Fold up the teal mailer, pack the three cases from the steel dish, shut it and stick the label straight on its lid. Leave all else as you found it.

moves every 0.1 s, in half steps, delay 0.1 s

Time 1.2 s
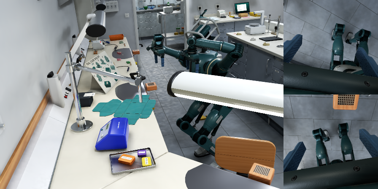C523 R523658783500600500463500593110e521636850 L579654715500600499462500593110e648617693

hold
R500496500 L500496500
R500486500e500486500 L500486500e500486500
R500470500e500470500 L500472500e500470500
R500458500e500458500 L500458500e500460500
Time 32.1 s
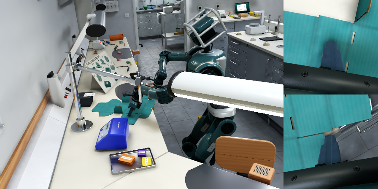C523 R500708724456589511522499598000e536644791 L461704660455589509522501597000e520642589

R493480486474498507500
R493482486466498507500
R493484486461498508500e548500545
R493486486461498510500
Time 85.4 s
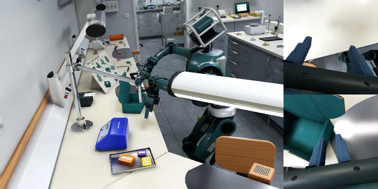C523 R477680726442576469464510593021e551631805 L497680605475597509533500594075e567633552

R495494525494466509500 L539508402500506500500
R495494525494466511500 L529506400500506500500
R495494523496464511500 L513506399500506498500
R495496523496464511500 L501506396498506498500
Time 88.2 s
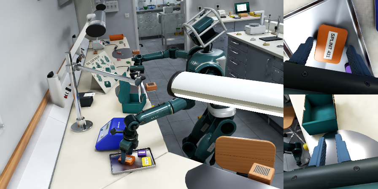C523 R473675746483553417402500520021e556642808 L464702537477597511542500591068e544639562

hold
hold
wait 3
L502498498
hold
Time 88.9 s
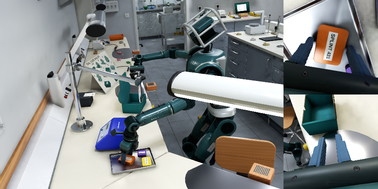C523 R473675746483553417402500520021e556642808 L464702537476597511542500591068e545640562

hold
hold
L500500500500500500480
hold
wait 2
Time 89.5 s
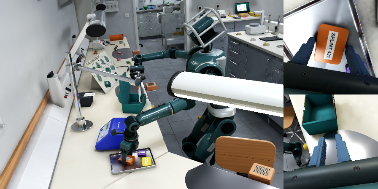C523 R473675746483553417402500520021e556642808 L464702537476597511542500591056e545639562

hold
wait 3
L500490500
L504472499
L513450499
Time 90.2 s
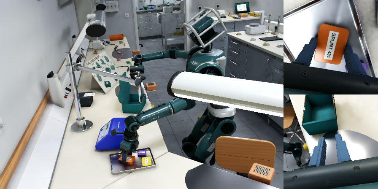C523 R473675746483553417402500520021e556642808 L464702537476597511542500591055e545639562

L524434501500498500500
L546440504
L576464506500498500500
L597490506
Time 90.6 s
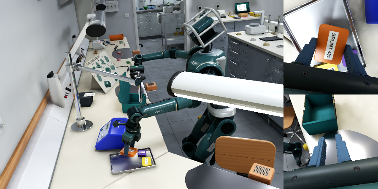C523 R473675746483553417402500520021e556642808 L472689537476597510541501591055e560635554

L603506507502496498500
L597512522502496498500
L589508545502496498500
L574502566500496498500e584512497
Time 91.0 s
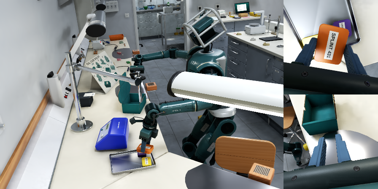C523 R473675746483553417402500520021e556642808 L493690541476597509538501592055e583637549

L561498582500496498500e567512502
L544494593502496500500e544512503
L528492600502496500500
L513492603500496498500
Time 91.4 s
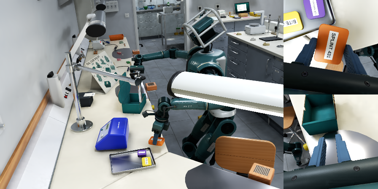C523 R473674746483553417402500520021e556642808 L505688559475596509535501594055e594639549

L503490605500496498500
L494490605502496498500
L487488603502496500500
L479488602
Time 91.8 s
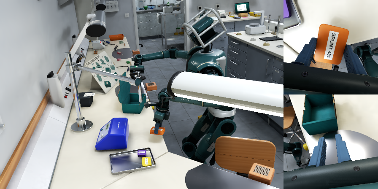C523 R473675746483553417402500520021e556643808 L505686582476597508532500595055e586637549

L467490597500498500500
L460490596500496500500
L458490595e403482523
L456490593500498500500e399476532
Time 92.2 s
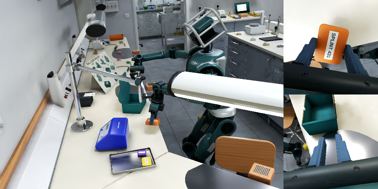C523 R473675746483553417402500520021e556642808 L498684603476597507529500596055e567634552

L454488595500498502500
L452488592
L449488589502498500500
L445490587
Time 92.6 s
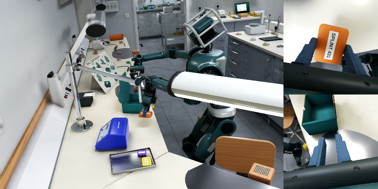C523 R473675746483553417402500520021e556643808 L488681624475597507528500596055e545630562

L441490588500498502500
L441488586
L444488584500498502500e434484574
L445490589e438484581
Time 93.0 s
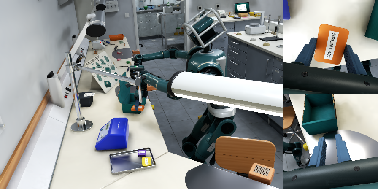C523 R473675746483553417402500520021e556642808 L476679643475597507527500596055e528627578

L450492592e443490586
L464496595e451494586
L482500598e461498582
L498506600e466500583
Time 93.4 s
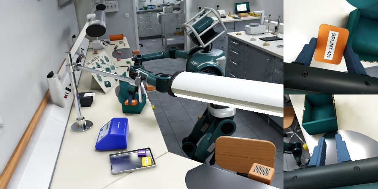C523 R473675746483553417402500520021e556642808 L467678660476597506526500597055e519625593

L505508603e472498584
L504508580
L502504539
hold
